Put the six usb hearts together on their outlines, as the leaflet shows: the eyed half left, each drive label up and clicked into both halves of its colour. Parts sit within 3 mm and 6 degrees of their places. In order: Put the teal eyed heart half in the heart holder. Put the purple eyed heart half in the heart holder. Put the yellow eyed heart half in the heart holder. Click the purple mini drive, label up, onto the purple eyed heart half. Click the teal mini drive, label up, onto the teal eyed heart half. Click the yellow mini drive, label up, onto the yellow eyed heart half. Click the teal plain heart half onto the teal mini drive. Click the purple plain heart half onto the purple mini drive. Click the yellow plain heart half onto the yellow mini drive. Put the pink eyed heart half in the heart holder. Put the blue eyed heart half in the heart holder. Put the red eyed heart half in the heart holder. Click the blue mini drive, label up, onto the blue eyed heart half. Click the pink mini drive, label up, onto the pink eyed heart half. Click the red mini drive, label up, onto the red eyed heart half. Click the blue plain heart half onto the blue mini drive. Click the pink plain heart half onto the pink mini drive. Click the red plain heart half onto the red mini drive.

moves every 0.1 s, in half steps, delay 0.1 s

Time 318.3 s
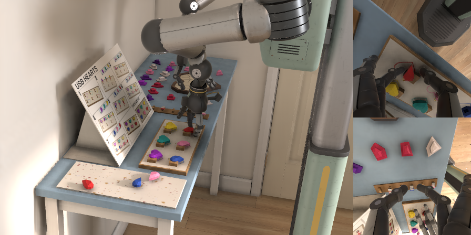C526 R520693715503599485597493478018t500481644i523602629m500518646r477602629e573584757 L526707654497600509533509406030t500524644i523422645m500477646r477411640e494605590

R501498496 L502492498t500501500i500487493r500494495
R501500494 L500482498t500502501i500484490m500498500r500491493
R500502492 L496472491i500483489r500493495
R500504490 L491466478500498500500i500488491r500493495
R499504486 L480464457500496500500i500491493
R498506484 L469466437500494500500r500496497
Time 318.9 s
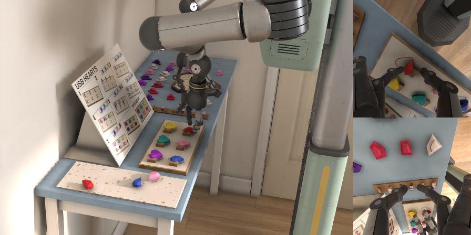C526 R520694713503599485597493478018t500481644i523602629m500518646r477602629e572584757 L525702652497600509533509406033t500526645i523402633m500475646r477405635e492602587

R500508482 L460472417500494500500r500496497
R500510482 L451478403498492500500i500496496r500496496e474472405
R498510482 L450482397498492498500i500497497r500496496e478466394
R496512484 L449482395498492498500i500497497
R498512484 L449484395498490498500i500497498r500498498
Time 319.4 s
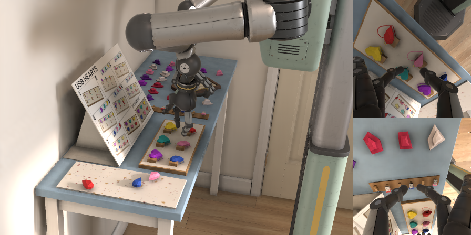C526 R519697709504599485597493478018t500481644i523602629m500518646r477602629e568586755 L513695630496600508539509408033t500526645i523400631m500475646r477402633e485594564

R500512482 L450486397498490498500
R498512482 L447490395498492500500e514474384
R496512484 L447494395500492500500r500494495e526476389
R498512484 L447498395498492498500e531478392
R499510486 L449500395498492498500e538484399
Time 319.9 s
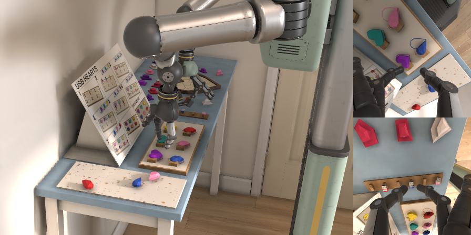C526 R518701705503599485597493478018t500481644i523602629m500518646r477602629e564588754 L498692601496600507547508412033t500526645i523398629m500475646r477403634e488588531

R500508490 L449502395498490498500e542486408
R500506492 L450500399498490500500e545486418
R501506496 L455500410500492500500e541488437
R502504498 L464500424500494500500
R502502498 L473500445498496500500
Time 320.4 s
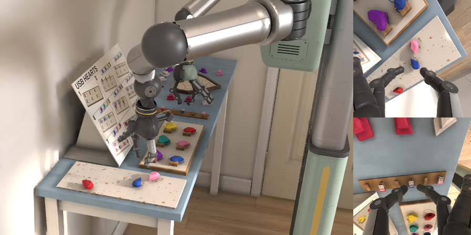C526 R518704703503599485597493478018t500481644i523602629m500518646r477602629e562590753 L484693574497600505554506416033t500526645i523397629m500475646r477397629e500583507

R502500500 L484500467
L494500485500498500500
R502500502 L499498496
R502500500
L502498500
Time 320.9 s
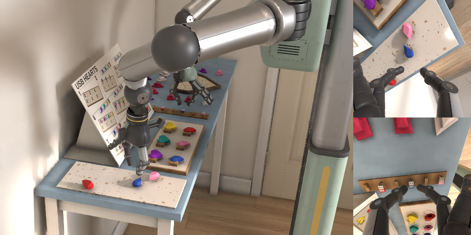C526 R518704702503599485597493478018t500481644i523602629m500518646r477602629e562590753 L480693565497600505556506417033t500526645i523397629m500475646r477397629e504583501

hold
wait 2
R502506500
R502516498
R502524498
R500524500
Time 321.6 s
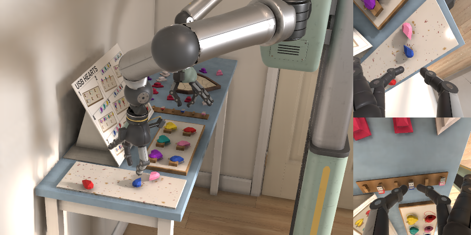C526 R518706702503599485597493478018t500481644i523602629m500518646r477602629e561591752 L480693565497600505556506417033t500526645i523397629m500475646r477397629e504583501

R500518500
R502510500
hold
R502500500
hold
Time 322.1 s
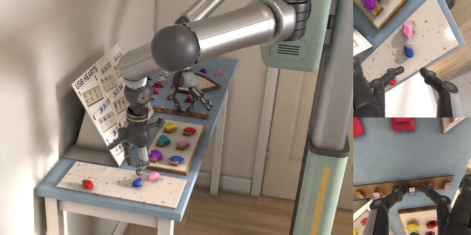C526 R517710702503599485597493478018t500481644i523602629m500518646r477602629e560594751 L480693565497600505556506417033t500526645i523397629m500475646r477397629e504583501

hold
Rt500499501
hold
Rt500498501
hold
hold
R502502500
hold
Rt500497501
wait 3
Rt500496501
hold
hold
R502500500t500502500m500497500
R502498500t500504500m500496500
Rm500496500
Rt500504500m500496500
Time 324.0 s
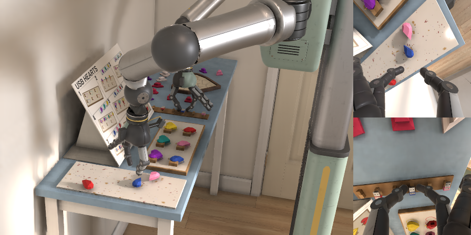C526 R517710702503599485597493478014t500483645i523602629m500515646r477602629e560594751 L480693565497600505556506417033t500526645i523397629m500475646r477397629e504583501

Rt500504500m500496500
Rt500504500m500496500
Rt500501500m500498499
R502496500t500505498i500497502m500491496r500497503
R502490500t500509496i500494505m500485493r500494505
R502482500t500511495i500494505m500483492
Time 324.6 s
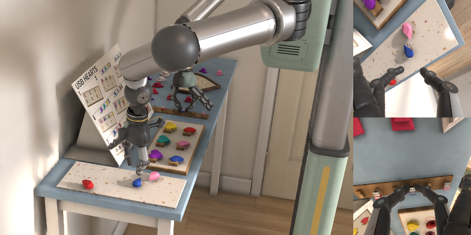C526 R518710702503599485597493478009t500486645i523602630m500512646r477602629e560593751 L480693565497600505556506417033t500526645i523397629m500475646r477397629e504583501

R501472496t500511495i500494505m500483493r500494505
R501462487i500494505r500494505
R501458467i500493505r500493505
R500462447502500500500i500493504r500493505e466484487
R500472420i500493504e445494474
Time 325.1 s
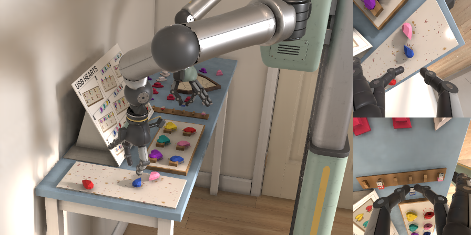C526 R517702699503599485597494478006t500487644i523593637m500511646r477593637e561590752 L480693565497600505556506417033t500526645i523397629m500475646r477397629e504583501

R497480398503502497500i500493504r500495503
R498486385i500493504
R497490382502500500500i500493504
R497494382502500500500i500494503r500497502
R497496382504500499500
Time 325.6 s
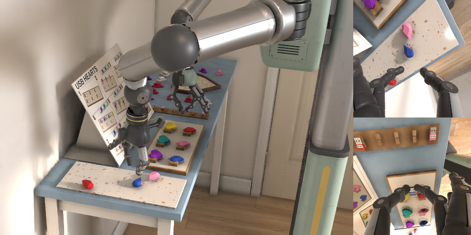C526 R516697672504599487597493477006t500487644i523582643m500511646r477586642e542593740 L480693565497600505556506417033t500526645i523397629m500475646r477397629e504583501

R497500382e416518402
R498506384502500500500
R498508385502502500500i500499500r500501499
R497510388502502500500
R497516398
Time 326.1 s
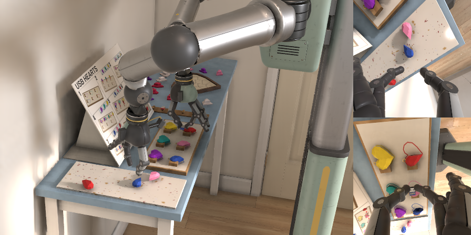C526 R515698639505599490597493476006t500487644i523578645m500511646r477584643e521599713 L480693565497600505556506417033t500526645i523397629m500475646r477397629e504583501

R496520411r500498501
R496526431500500502500
R495528452
R497526470500500500500
R498520482
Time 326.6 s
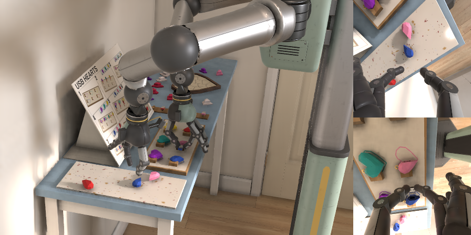C526 R514705617505600492597493476006t500487644i523578645m500511646r477583643e515606691 L480693565497600505556506417033t500526645i523397629m500475646r477397629e504583501

R500512490
R501506496
hold
hold
hold
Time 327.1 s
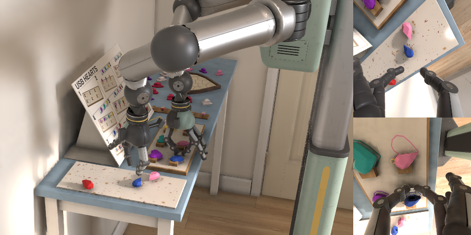C526 R513708614505600492597493476006t500487644i523578645m500511646r477583643e515608687 L480693565497600505556506417033t500526645i523397629m500475646r477397629e504583501

R500498502
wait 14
R500496500502496500500
R497494497504492499500
R496494493504490499500
R498496490504490499500
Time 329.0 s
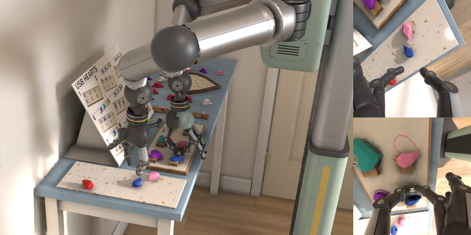C526 R512707613506600493597493479006t500487644i523578645m500511646r477583643e514607685 L480693565497600505556506417033t500526645i523397629m500475646r477397629e504583501

R498500492502492500500
R501502496
R502502498
R502502498
R501500496496500501500
